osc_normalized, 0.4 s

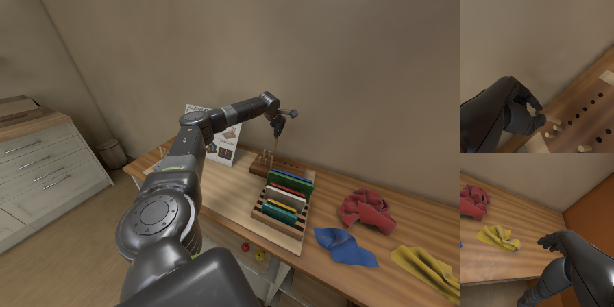R 504 -190 312, 0 0 -100, 100 0 0, 96, tips 15 -12 123, 21 106 124, 4 106 125, -13 107 122, -28 104 102. L 590 546 221, 5 2 -100, -94 -32 -5, 0, tips 15 -36 125, 16 -58 125, 7 -45 63, -10 -43 56, -22 -42 51. Base. Head 60 36. Camera 47 77 612, 40 70 -59, 86 -51 -2

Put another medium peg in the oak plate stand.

[-0.003, 0.004, 0.002, 0.000, 0.000, 0.000, -1.00, 0.000, 0.000, 0.000, 0.000, 0.000, 0.000, 0.000, 0.000, 0.000, 0.000, 0.000, 0.000, 0.000, 0.000, 0.000, 0.033, -0.010, -0.346, 0.000, 0.000, 0.000, 1.00, 0.000, 0.000, 0.000, 0.000, 0.000, 0.000, 0.000, 0.000, 0.000, 0.000, 0.000, 0.000, 0.000, 0.000, 0.000, 0.000, 0.000, 0.000, 0.000, 0.000]
